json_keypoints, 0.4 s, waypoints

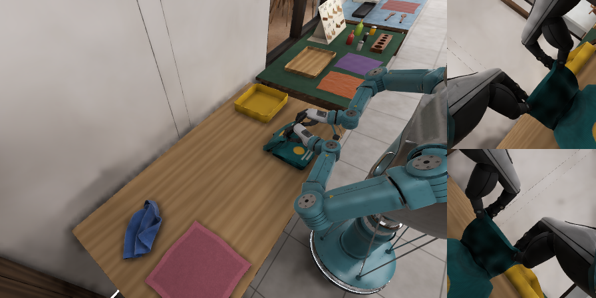R 514 -46 958, 67 6 -74, 70 27 66, 2, tips 16 30 124, 22 47 125, 6 47 125. L 511 62 956, 67 -7 -74, -70 27 -66, 2, tips 16 -31 124, 22 -48 125, 4 -47 125. Base. Camera 243 789 1719, 45 -49 -75, -78 -62 -7
{"right": {"points": [433.3, -53.8, 1046.4, 506.0, -48.9, 950.4, 521.3, -43.1, 964.8], "thumb": [15.9, 30.4, 124.0], "index": [21.8, 47.5, 124.8], "middle": [5.6, 46.8, 125.2]}, "left": {"points": [430.8, 70.3, 1044.9, 503.7, 65.3, 949.1, 519.0, 59.4, 963.5], "thumb": [16.0, -30.7, 124.0], "index": [21.6, -48.3, 125.0], "middle": [3.7, -46.7, 125.2]}, "base": [0.0, 0.0, 0.000]}

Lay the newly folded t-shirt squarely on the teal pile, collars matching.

{"right": {"points": [362.9, -53.4, 988.7, 436.3, -48.4, 893.4, 450.4, -43.0, 906.6], "thumb": [18.6, 59.2, 112.9], "index": [17.9, 27.8, 114.5], "middle": [4.9, 37.0, 119.3]}, "left": {"points": [360.6, 69.8, 987.9, 434.2, 64.7, 892.7, 448.2, 59.2, 906.0], "thumb": [18.3, -60.0, 112.3], "index": [18.1, -28.7, 115.6], "middle": [5.1, -37.3, 119.4]}, "base": [0.1, 0.0, 0.000]}
